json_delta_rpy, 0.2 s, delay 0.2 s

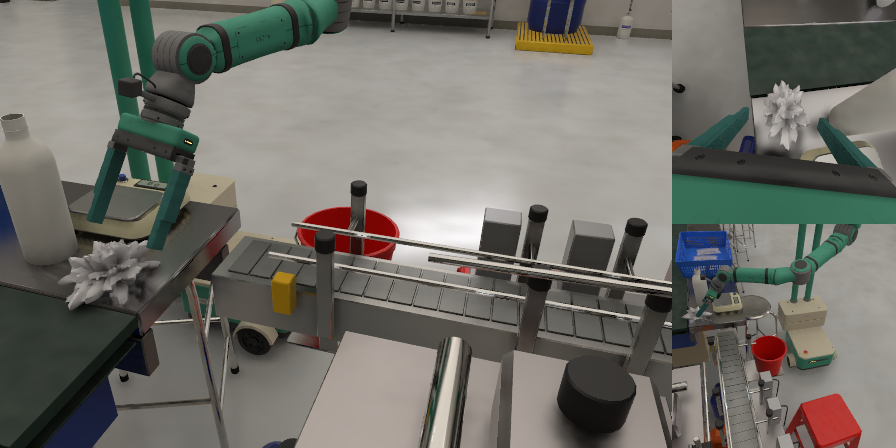R 143 -876 329, -16 -55 -82, -96 29 0, 128. Camera 657 -1477 754, -25 83 -50, 96 29 1

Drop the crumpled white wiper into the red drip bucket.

{"arm": {"position": {"x": -4.0, "y": -11.5, "z": -17.9}}}
